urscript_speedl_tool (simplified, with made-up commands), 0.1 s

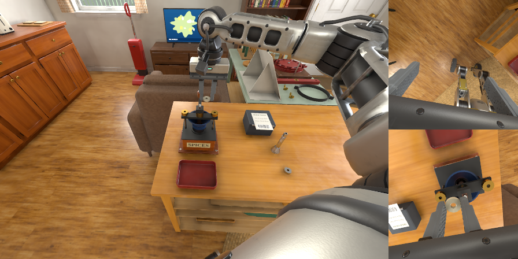R 44 287 440, 0 100 1, -100 0 8, 25. L -426 124 127, 0 100 0, 89 0 45, 110. Base. Head -27 46. Camera 550, 0 72 70, 100 0 0

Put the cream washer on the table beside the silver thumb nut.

right: speedl(in_tool([0.114, -0.270, -0.011, -0.02, 0.07, 0.18]), a=5)
right: rq_move(209)
left: speedl(in_tool([0.000, 0.000, 0.000, 0.00, 0.00, 0.00]), a=5)
left: rq_move(0)
set_base([0.000, 0.000, 0.00])
set_head([0.00, 0.00])
